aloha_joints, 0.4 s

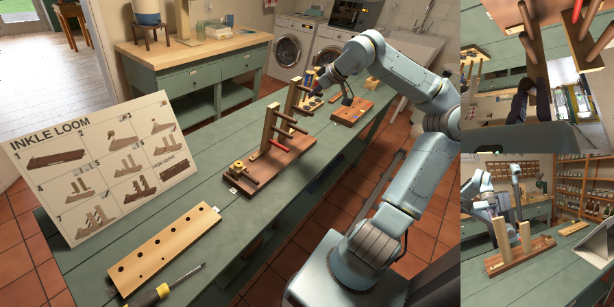R joints 94 44 129 95 -83 101 -4, 437 -152 262, 53 -1 -85, 1 100 -1, 14. Torso joints 275. Camera 140 576 601, 51 -57 -65, -72 -70 5
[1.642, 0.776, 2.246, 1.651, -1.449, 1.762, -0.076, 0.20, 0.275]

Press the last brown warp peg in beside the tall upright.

[1.616, 0.770, 2.219, 1.633, -1.451, 1.751, -0.078, 0.00, 0.275]
